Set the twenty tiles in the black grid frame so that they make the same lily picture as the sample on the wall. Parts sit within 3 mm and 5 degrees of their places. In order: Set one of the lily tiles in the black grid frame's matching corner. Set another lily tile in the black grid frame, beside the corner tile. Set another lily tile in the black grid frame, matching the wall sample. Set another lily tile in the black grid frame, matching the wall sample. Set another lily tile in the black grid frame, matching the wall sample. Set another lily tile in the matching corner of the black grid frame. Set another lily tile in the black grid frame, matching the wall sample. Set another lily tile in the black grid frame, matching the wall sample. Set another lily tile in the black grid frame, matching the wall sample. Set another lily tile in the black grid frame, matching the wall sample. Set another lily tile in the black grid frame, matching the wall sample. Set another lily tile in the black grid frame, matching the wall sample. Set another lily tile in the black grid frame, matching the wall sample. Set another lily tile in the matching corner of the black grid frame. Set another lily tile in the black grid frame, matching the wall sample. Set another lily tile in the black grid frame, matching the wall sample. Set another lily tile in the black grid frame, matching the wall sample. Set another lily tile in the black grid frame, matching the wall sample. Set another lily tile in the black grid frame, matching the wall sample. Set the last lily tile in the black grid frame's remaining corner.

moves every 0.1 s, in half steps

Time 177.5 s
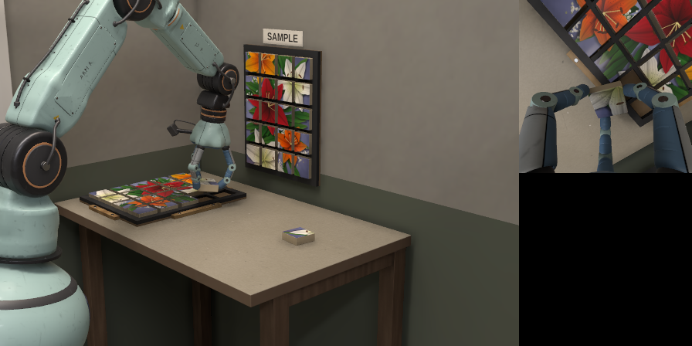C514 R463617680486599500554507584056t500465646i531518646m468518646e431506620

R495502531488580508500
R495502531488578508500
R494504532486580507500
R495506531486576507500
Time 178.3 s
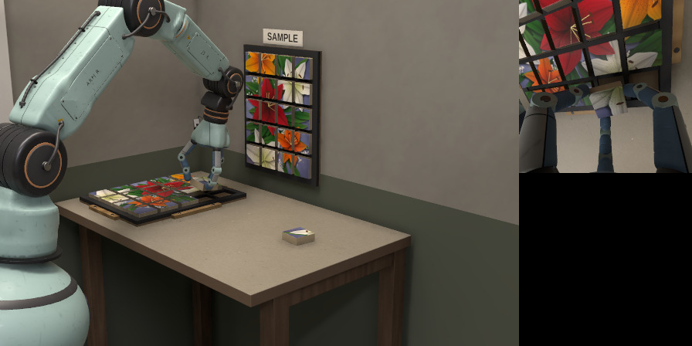C514 R461619692478598501597522497056t500465646i531518646m468518646e434514628

R501504503500506500500
Ri494495498
hold
hold
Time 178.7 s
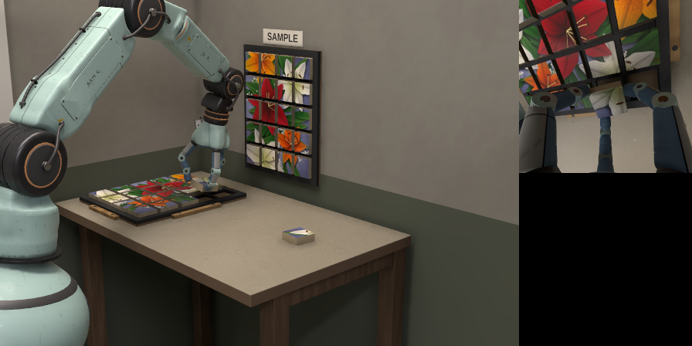C514 R461620692478598501597522494056t500465646i531518646m468518646e434514628

hold
R498512499499502497500
R496524500497502497500
R497524501
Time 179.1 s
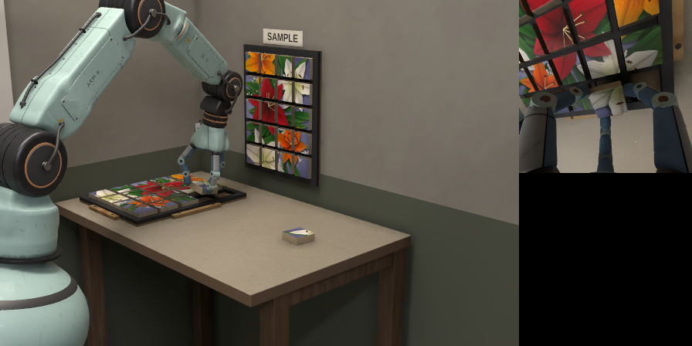C514 R461622692479598501598521493056t500465646i532518646m468518646e434515629

R499520502
R500514500
R502510501
R506506501
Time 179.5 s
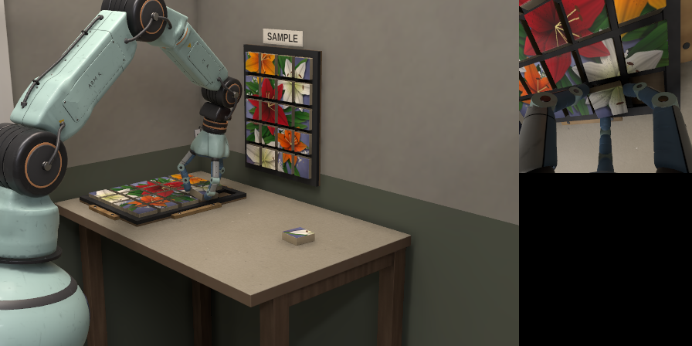C514 R461625692479598500598521493056t500465646i532518646m468518646e435517630

R509504500501500498500
R503506499500502491500
R498506499499502484500t500505499i495498499m505498499
R498506499499500488500t500503500i499500500m501500500
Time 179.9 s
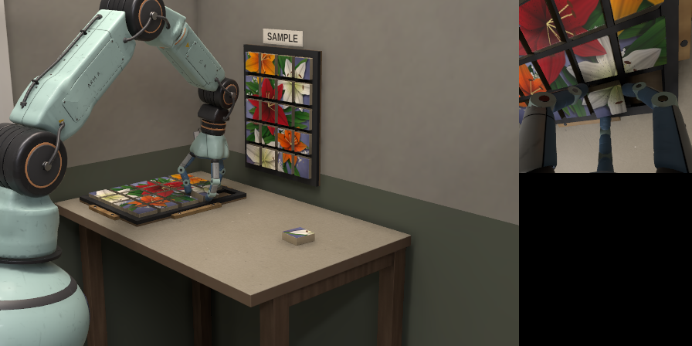C514 R461627692485599500599514493056t500463646i531517646m470517646e433516630

Rt500500499i501501500m498501500
Rt500498500i503502500m496502501
Rt500497500i504502500m495503501
Rt500498500
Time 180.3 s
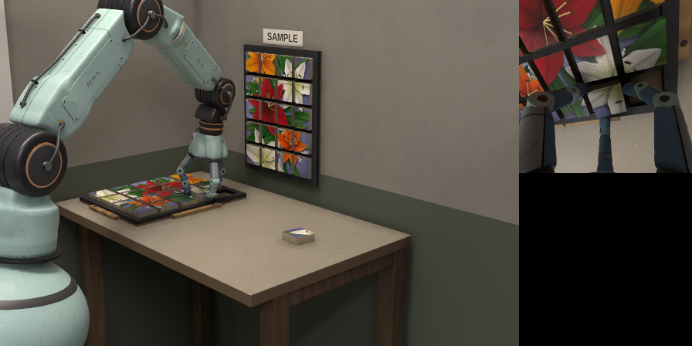C514 R461627692487599500599513493059t500460646i534519646m469517645e433515630

Rm494504501
Ri501501500m493504501
Rm493505501
Rm493505501
Rm493505501
Rm493505502
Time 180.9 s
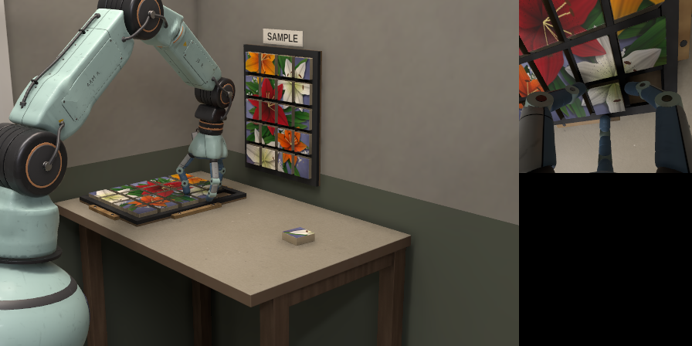C514 R462627692487599500599513493065t500459646i536520646m465519645e433515630

Rm493505502
R501502498m493505502
R501496498
R502488496500500500500t500498500i502501500m492506501
R508466486501502498500i502502500m496504500
